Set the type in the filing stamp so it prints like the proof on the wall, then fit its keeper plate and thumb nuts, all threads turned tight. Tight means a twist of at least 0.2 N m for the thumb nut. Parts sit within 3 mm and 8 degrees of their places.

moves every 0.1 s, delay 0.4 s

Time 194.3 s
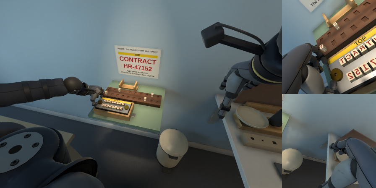C543 R557550304500600500553500585096t515488623i521606624m504606625r487607622l472604602e614513243 L438619369500600500475500403025t517481608i517428608m507456574r490460566l479461560e377545292

L515501506
L516502505t501501500
L519500499
L520499496
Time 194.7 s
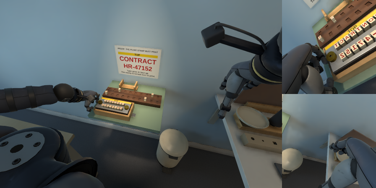C543 R557550303500600500553500585096t515488623i521606624m504606625r487607622l472604602e614513244 L435619357500600500475500403020t515477606i517428608m507456574r490460566l479461560e375542282

L518499511i501505499
L511500527i501507498
L499501524
L490501511i500501500
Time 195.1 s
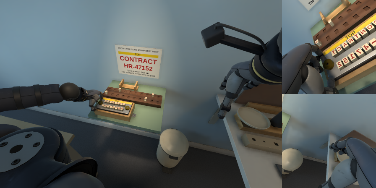C543 R557550303500600500553500585096t515488623i521606624m504606625r487607622l472604602e615513242 L441619357500600500476500403024t517478606i516422609m507456574r490460566l479461560e376543284

L486499506i500499501
L484500508t496496499i500499500e496502492
L485501515t493494498i500499500
L486501515t492493498
